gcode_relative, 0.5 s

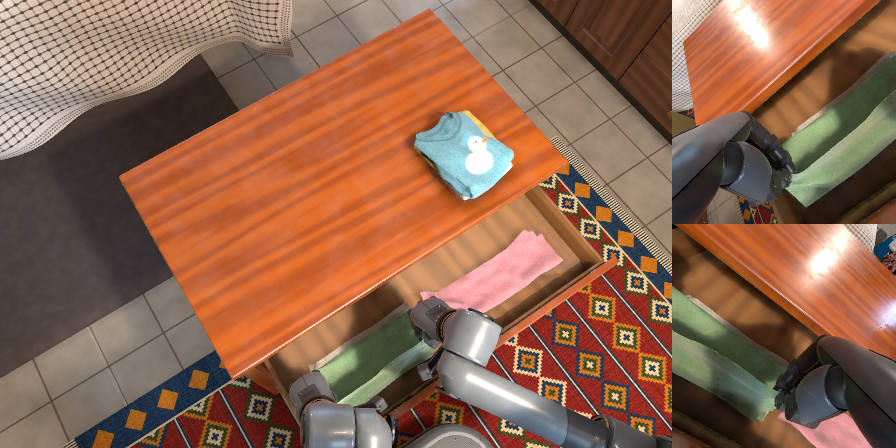R 409 -114 761, -29 0 -96, 96 -3 -29, 0, tips 17 47 121, 24 55 125, 6 53 124, -13 48 121. L 409 117 763, -30 1 -95, -95 1 30, 0, tips 15 -48 120, 24 -54 124, 6 -56 125, -13 -49 121. Base. Camera 348 119 1834, 31 -18 -93, -53 -85 -1

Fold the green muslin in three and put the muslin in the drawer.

T1 G91 G1 X12.1 Y0.2 Z-3.6 A0.0 B-1.0 C0.0 S0.0
T2 G91 G1 X11.6 Y0.0 Z-4.2 A0.2 B-1.3 C0.0 S0.0
